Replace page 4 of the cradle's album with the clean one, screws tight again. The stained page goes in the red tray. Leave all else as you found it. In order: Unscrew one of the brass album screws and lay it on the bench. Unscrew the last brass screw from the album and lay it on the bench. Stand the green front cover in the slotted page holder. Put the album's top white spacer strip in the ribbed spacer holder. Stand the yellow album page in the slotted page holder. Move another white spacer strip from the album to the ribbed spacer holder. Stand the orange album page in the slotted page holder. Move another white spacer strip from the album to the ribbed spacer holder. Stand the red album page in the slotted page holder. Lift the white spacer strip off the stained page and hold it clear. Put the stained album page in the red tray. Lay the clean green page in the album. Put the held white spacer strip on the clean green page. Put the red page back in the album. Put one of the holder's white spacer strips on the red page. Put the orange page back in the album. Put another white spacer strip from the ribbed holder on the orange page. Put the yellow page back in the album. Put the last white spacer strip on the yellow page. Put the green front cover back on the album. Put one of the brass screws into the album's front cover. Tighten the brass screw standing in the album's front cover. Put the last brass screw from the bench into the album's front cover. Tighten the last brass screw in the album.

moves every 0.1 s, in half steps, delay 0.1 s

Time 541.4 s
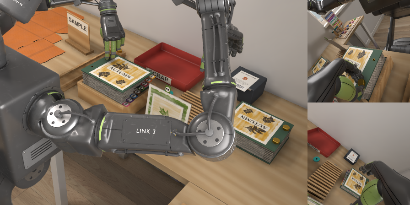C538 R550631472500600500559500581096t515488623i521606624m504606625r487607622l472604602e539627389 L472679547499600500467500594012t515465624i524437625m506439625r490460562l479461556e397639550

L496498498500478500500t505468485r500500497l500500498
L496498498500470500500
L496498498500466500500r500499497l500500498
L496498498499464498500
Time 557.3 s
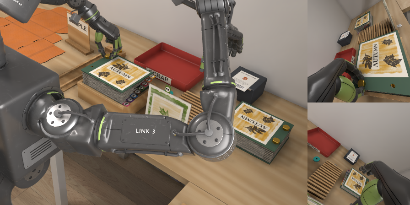C538 R550631472500600500559500581096t515488623i521606624m504606625r487607622l472604602e539627389 L472679547499600500400499497013t513467623i524440625m506440625r490459559l479460553e372624551

L497500497500420500500
L499500496500416500500r500499499l500499499e542456485
L499500496498410501500
L500500497498404501500e574462480
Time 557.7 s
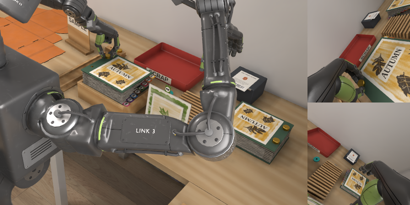C538 R550631472500600500559500581096t515488623i521606624m504606625r487607622l472604602e539627389 L472679547500600499425500434013t514467623i524439625m506440625r490458557l478459551e379615548

L500500497500398503500r499499499l500499499
L500500497501396502500
L500500497501396502500e599490469
L500500497500396503500
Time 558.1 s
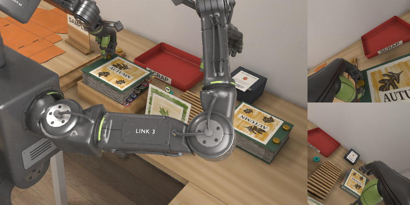C538 R550631472500600500559500581096t515488623i521606624m504606625r487607622l472604602e539627390 L472679546501600500490500401013t514467623i524439625m506440625r490458556l478458551e397610542

L500500497500394503500e593508464
L500500497498394501500
L500500497498396501500t505486496r500499500
L500500497498398501500e568520466
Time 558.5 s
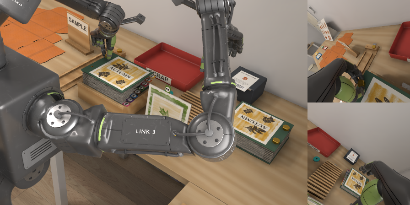C538 R550631472500600500559500581096t515488623i521606624m504606625r487607622l472604602e539627390 L472679546501600500554500416013t514467623i524439625m506440625r490458556l478458551e414613536

L500500497498412501500e557510465
L500500497498450501500
hold
hold
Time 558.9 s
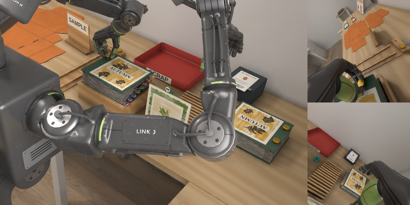C538 R551631472500600500559500581096t515488623i521606624m504606625r487607622l472604602e539627390 L472679546500600500588500452013t514467623i524439625m506440625r490457556l478458551e421614532

Lt504489497i498508498m500505498
L499500498500506500500t502495499i499503499m500502499
L499500498500520500500t500501500i500499500m500499500
L499500498498538501500t500503500i500497500m500497500
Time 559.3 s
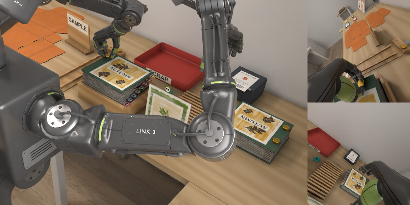C538 R550631472500600500559500581096t515488623i521606624m504606625r487607622l472604602e539627390 L472679546500600501585500447014t514468624i524438625m506440624r490457556l478458551e420613532

L499500498498566501500t500504500i500496500m500495500
L497498497498590501500t500504500i500496500m500496500e450470518
L495498497500602500500
L496498498500604500500t499503500e427476528
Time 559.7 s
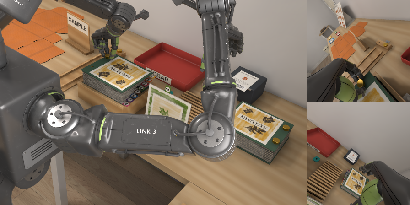C538 R550631472500600500559500581096t515488623i521606624m504606625r487607622l472604602e539626390 L472679546500600500540500408024t515472624i524432626m506435625r490457556l478458551e410608536

L497498497499604498500
L500498497499606498500i501504499e414498531
L506498495499606498500i501506498
L512498493499606498500t500499500i503507498e415520529
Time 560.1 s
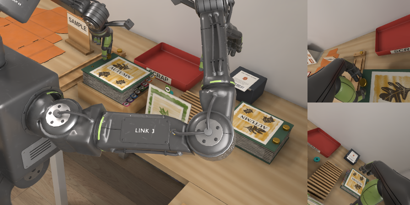C538 R549631472500600500559500581096t515488623i521606624m504606625r487607622l472604602e539627390 L469679548498600500467500406027t514473624i520428626m506435625r490457556l478458551e391608543

L515498487497606497500i504508498e418526527
L519498482496606495500t500498500i505504499r500503510l501503509e427532522
L521498475496598495500t501492499i504504499m500502499r500503507l501502507e449536517
L523500468496590495500t502487497i504505499m500505498r500501503l501501503e466540515
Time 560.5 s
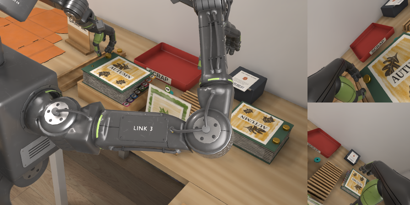C538 R549631473500600500559500581096t515488623i521606624m504606625r487607622l472604602e539627390 L468679551498600502419499442024t515472624i518432624m506435625r490459561l479461555e375613547

L522500461495586497500i505504500r500500497l501499498e482542515
L506500492500576500500t499508502i502499502m501495502r500500502l500500502e486554517
L500498503499576498500t501509502i502497502r500500502l500501504e497578521
L498500507497578500500t501508502i501497501m501494502r500500502e512596521
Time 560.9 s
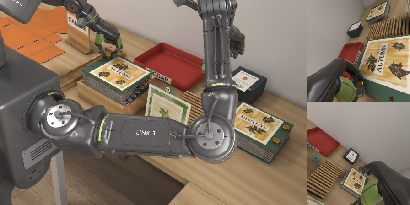C538 R551631471500600500559500581096t515488623i521606624m504606625r487607622l472604602e539627389 L472679546500600502400499506024t515472624i523433626m506434625r490460564l479461558e373624551

L497502505496588501500t500504500m500498500r500500502e536588514
L497500503498596501500t500500499
L499498498500602500500r500500502
L500498497502604499500t500498500
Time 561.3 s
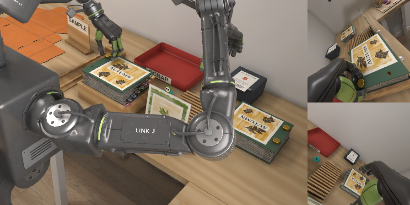C538 R550631472500600500559500581096t515488623i521606624m504606625r487607622l472604602e539627389 L472679547499600500426499567029t515475624i524432625m506432625r490460565l479461560e383638552

L500500497502606499500e604506481
L499498498500592500500e593488474
L499496498500554500500
hold
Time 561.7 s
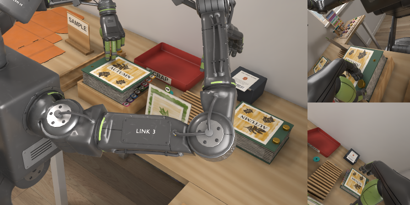C538 R551631472500600500559500581096t515488623i521606624m504606625r487607622l472604602e539627390 L472679546500600500479500598027t515474624i524432625m506432625r490460566l479461560e401638549

hold
hold
hold
Lt500498500i500503500m500502500
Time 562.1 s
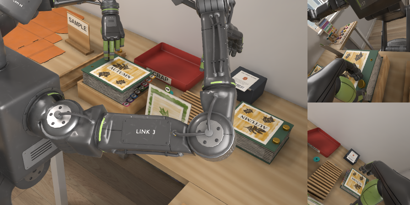C538 R550631472500600500559500581096t515488623i521606624m504606625r487607622l472604602e539627390 L472679547500600500480500598027t515474624i524432625m506432625r490460566l479461560e401638548

L497500500500498500500t500495500i500505500m500505500
L497500500500496500500i500505500
L497498500500496500500t500495500i500505500m500505500
L497498500500496500500t500499500i500501500m500501500
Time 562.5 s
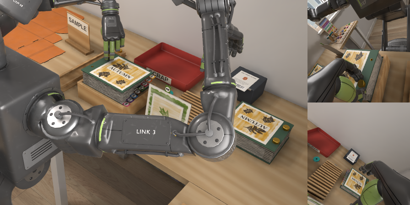C538 R550631472500600500559500581096t515488623i521606624m504606625r487607622l472604602e539627390 L472679547500600500478500598019t516470625i524437626m506436625r490460566l479461560e400638549

L497498500500494500500t500494498i499503499m500502499r500500499l500500499
L497498500500482500500t500492497i499504498m500502498r500500497l501500497
L497498500500464500500t500494498i499503499m500502499
L496498501500434500500t501494499i500504499m500502500r500500497
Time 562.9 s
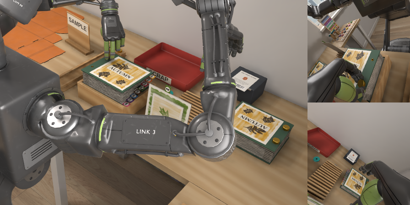C538 R550631472500600500559500581096t515488623i521606624m504606625r487607622l472604602e539627390 L472679547499600500464500593015t515468624i523438625m506438624r490460563l479461557e396638550

L494498500502410499500t502493499i499505499m500503500r500500497l501500497e408486517
L494498500502398499500t502491498i499506498m500504499
L496498498499398498500t502490497i499507498r500500497
L496498498499406498500t503489497i499508498m500505498r500499497l500500498e438456497
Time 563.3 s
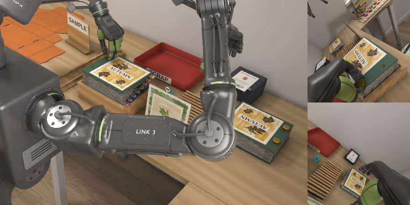C538 R550631472500600500559500581096t515488623i521606624m504606625r487607622l472604602e539627390 L472679547499600501417499556014t514467624i524438625m506439625r490460561l479461555e378635552

L496498498499414498500t503487496i499508498m500506498
L497498497499420498500i498509497m499506497r500499497l500499498
L497498497500422500500t503487496
L497498497500424500500r500499498e510444487
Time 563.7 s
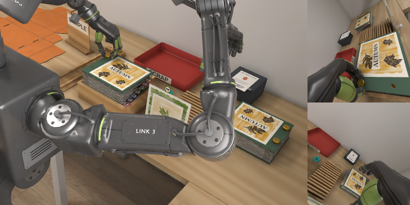C538 R550631472500600500559500581096t515488623i521606624m504606625r487607622l472604602e539627390 L472679547500600500401500490013t514467624i524439625m506440624r490459557l479460552e372624551

L497500497500420500500t504487496m500505498l500499499
L497500497500416500500e540454485
L499500498498410501500r499499499l500499499
L499500498500404503500
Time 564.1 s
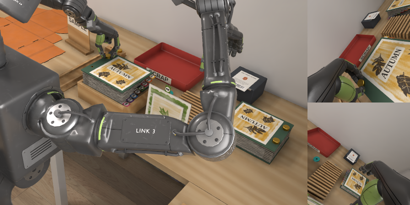C538 R550631472500600500559500581096t515488623i521606624m504606625r487607622l472604602e539627389 L472679546500600500419500441013t514467624i524439625m506440624r490458556l479459551e379615548

L500500497501398502500e592470475
L500500497501396502500
L499500498500396503500e600484466
L500500500500394503500
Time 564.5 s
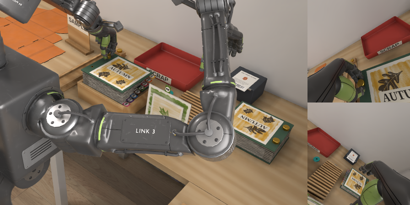C538 R550631472500600500559500581096t515488623i521606624m504606625r487607622l472604602e539627390 L472679546501600499480500402013t514467624i524439625m506440624r490458556l478459551e397610542

L500500500500394503500
L499500498500396503500e580516467
L499500498500396503500t505486496r500499500l500499500
L499500498500394503500e570522465
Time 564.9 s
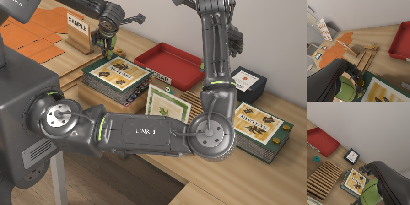C538 R550631472500600500559500581096t515488623i521606624m504606625r487607622l472604602e539627390 L472679546501600500562500422013t514467624i524439625m506440624r490457556l478459551e414613536

L499500498498412501500e554512468
L499500498498450501500
hold
hold
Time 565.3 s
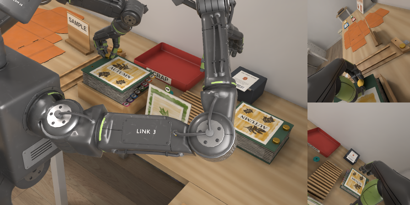C538 R550631472500600500559500581096t515488623i521606624m504606625r487607622l472604602e539627390 L472679546500600500588500453013t515467624i524438625m506440624r490457556l478458551e421614532

L499500498500500500500
hold
hold
L497498500500500500500
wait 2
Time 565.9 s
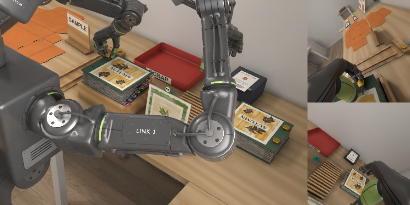C538 R550631472500600500559500581096t515488623i521606624m504606625r487607622l472604602e539627390 L472679546500600501588500453013t515467624i524438625m506440624r490457556l478458551e421614532

hold
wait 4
L497498500500502500500t504489497i499507498m500504498
L497500500498506501500t501496499i499503499m500502499
L497500500498520501500t500501500i500499500m500499500
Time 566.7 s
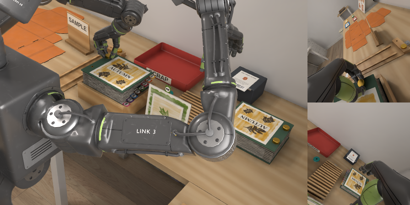C538 R550631472500600500559500581096t515488623i521606624m504606625r487607622l472604602e539627390 L472679546500600500587500451014t515467624i524438625m506440624r490457556l478458551e421614532

L497500500500538500500t500503500i500497500m500497500
L497500500500566500500t500505500i500495500m500495500
L497498500499590498500t500506500i500495500m500493501r500500503l500500502e450470518
L496498498499602498500t499506500i500497500r500502506l501502505
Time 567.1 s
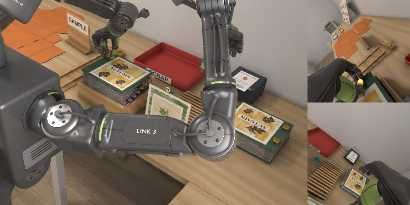C538 R551631472500600500559500581096t515488623i521606624m504606625r487607622l472604602e539627390 L472679546500600499557500418023t516471624i524433625m506435624r490457556l478458551e414610535

L496498498502604499500t499505500m501497501r500501504l501503505
L497498497502604499500t499502500r500502505l501502505e422488529
L500498497500604500500r500501504l500500503
L505498496499606498500t500499500i501504499m500501500r500501505l500500503e411506530
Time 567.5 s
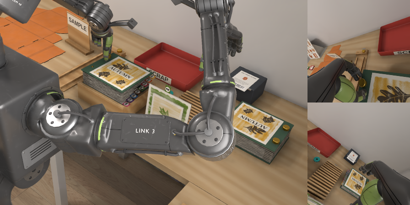C538 R550631472500600500559500581096t515488623i521606624m504606625r487607622l472604602e539627390 L470679547498600500485500401031t515475624i521427626m507432625r490459563l478461557e396607541

L510498494499606496500t500492499i502507499m500504499r500500502l501500501
L515498490499606496500t501487497i503509498m500506498r500500497l501500498
L518498485497606497500t500485497i504510498m500507498r500500497e430534522
L522500476497598497500t499505501i505502500m500497501r500500501l500500501e450532515
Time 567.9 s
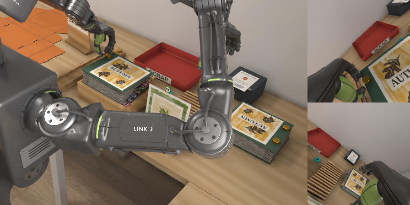C538 R549631473500600500559500581096t515488623i521606624m504606625r487607622l472604602e539627390 L468679551498600502423499436015t516464622i518432625m506437624r490459563l479460557e377612547

L523500468495588497500i506501501r500500502l500500502e465534514
L520500462493584498500i507498501r500500502e480540514
L508498488499578498500r500500501l500500501e486554517
L497498503499576498500e492580522
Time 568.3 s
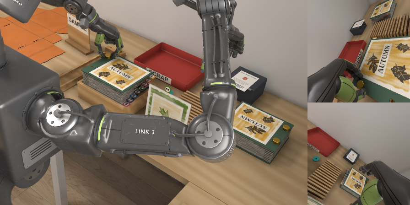C538 R551631470499600501559500580096t515488623i521606624m504606625r487607622l472604602e539627388 L473679545499600501400499492027t515474624i524432625m506432625r490460565l479461559e373620550

L493502511499580498500e512596521
L494502508498588501500i499500500e536592514
L498500501500598500500e559562505
L500498497502604499500
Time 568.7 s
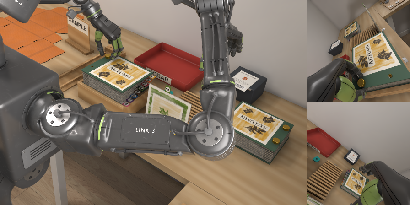C538 R550631472500600500559500581096t515488623i521606624m504606625r487607622l472604602e539626389 L472679547499600500415499552027t515474624i524432625m506432625r490460566l478461559e379637553

L500496497502606499500
L500496497500604500500e603502479
L500498500500590500500e596486474
L500498500502554499500
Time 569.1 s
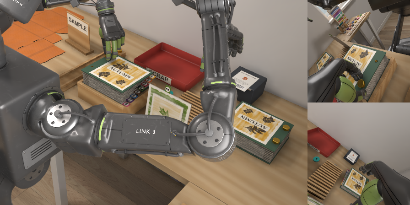C538 R551631472500600500559500581096t515488623i521606624m504606625r487607622l472604602e539627389 L472679547500600499477501597027t515474624i523432625m506432625r490460566l478461559e399639549

hold
hold
hold
hold
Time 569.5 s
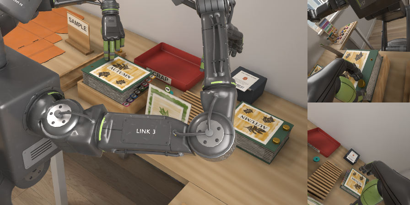C538 R550631472500600500559500581096t515488623i521606624m504606625r487607622l472604602e539627389 L472679547500600500480500598027t515474624i523432625m506432625r490460566l478461559e401638548

Lt500498500i500502500m500503500
L497498500501498502500t500496500i500504500m500505500
L497498500500496500500t500496500i500504500m500505500
L497498500500496500500t500496500i500504500m500505500
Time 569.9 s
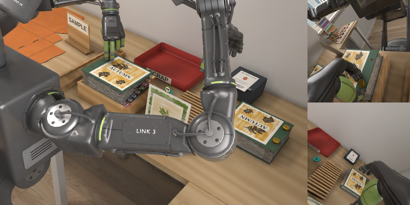C538 R550631472500600500559500581096t515488623i521606624m504606625r487607622l472604602e539627389 L472679547500600500478500598020t515471624i523436625m506437625r490460566l478461559e401638548

L497498500500496500500t500496500i500504500
L497498500500494500500
L496498501500482500500t500498499i500501499m500502499
L496498501500464500500t501492498i499504499m500504498r500500498l501500498
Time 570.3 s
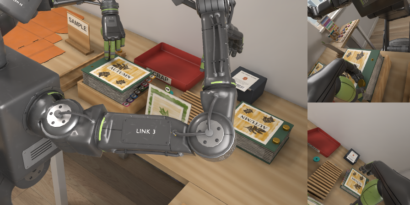C538 R551631472500600500559500581096t515488623i521606624m504606625r487607622l472604602e539627389 L472679547500600500471500596016t515469624i524437626m506439626r490460566l478461559e399638549

L496498501500434500500t502487496i499507498m500507497r500500497
L494498500500410500500t502487496i499507498l501500497e410490518
L494498500500398497500t502486496i499509497m500507497r500500497
L496498498500398497500t502487496r500500497l500500498
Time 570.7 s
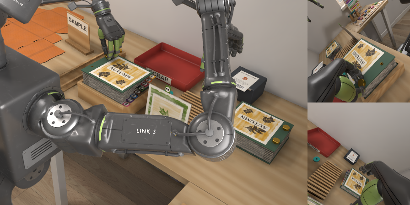C538 R550631472500600500559500581096t515488623i521606624m504606625r487607622l472604602e539627389 L472679547499600501423499563013t515467624i524438625m506440625r490460563l479461556e382636552

L496498498499406498500l500500498e438454497
L497498497499416498500r500500497l500499498
L496498495500420500500t503487496l501499498
L496498495500422500500e493446488
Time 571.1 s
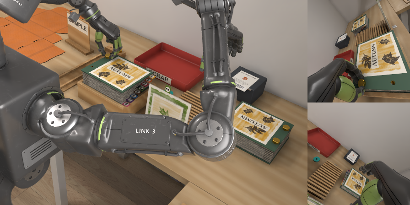C538 R550631472500600500559500581096t515488623i521606624m504606625r487607622l472604602e539627389 L472679547499600501400499504013t514467624i524438625m506441625r490460559l479460554e372627551

L497500497499422498500r500499498l500499498
L499500496500420500500e524448485
L499500496500416500500
L499500496498412501500t504486496r500499498l500499499
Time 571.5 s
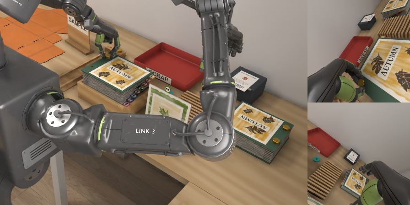C538 R550631472500600500559500581096t515488623i521606624m504606625r487607622l472604602e539627390 L471679547500600500415500447013t514467624i524438625m506441625r490459558l479459552e376616548

L500500497498404501500e575464481
L502500496501398502500
L502500496501396502500t505486496m499506498r499499499
L502500496501396502500e598488467
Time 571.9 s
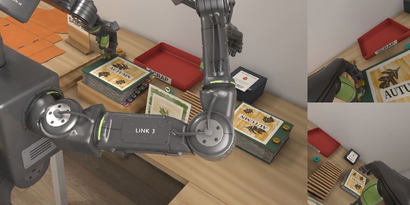C538 R550631472500600500559500581096t515488623i521606624m504606625r487607622l472604602e539627389 L472679546501600499481499402013t514467624i524439625m506441625r490458556l478458551e392611544

L502500499500396503500
L502500499500396503500
L502500499498396501500e582516467
L500500500500396500500
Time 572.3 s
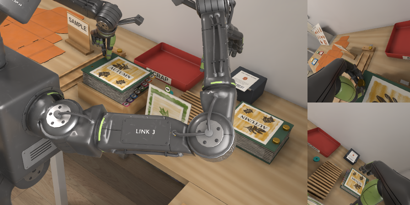C538 R550631472500600500559500581096t515488623i521606624m504606625r487607622l472604602e539627390 L472679546501600499554499416013t514467624i524439625m505441625r490457556l478458551e410612538

L499500498500394503500e570520465
L499500498500412503500e555512467
L500500500500452500500
hold
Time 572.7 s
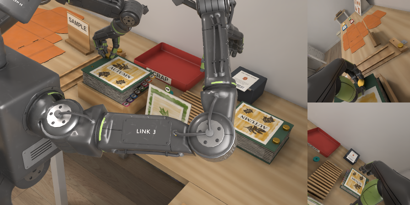C538 R551631472500600500559500581096t515488623i521606624m504606625r487607622l472604602e539627390 L472679546500600500588500452013t515467624i524438625m505441625r490457556l478458551e420614532

hold
L499500498498500501500
hold
hold
